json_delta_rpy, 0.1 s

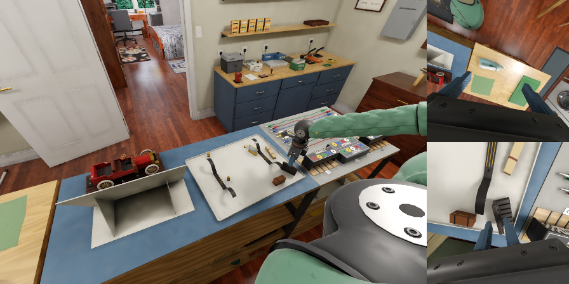R 441 -740 83, 0 0 -100, 32 -95 0, 25. L 469 648 656, 0 0 -100, 0 100 0, 110. Base. Head -34 41. Camera 126 -48 790, 62 -42 -66, -56 -83 0

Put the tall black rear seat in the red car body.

{"right": {"position": {"x": -0.2, "y": -0.5, "z": -5.5}}, "left": {"position": {"x": -0.3, "y": 0.2, "z": 0.0}}}
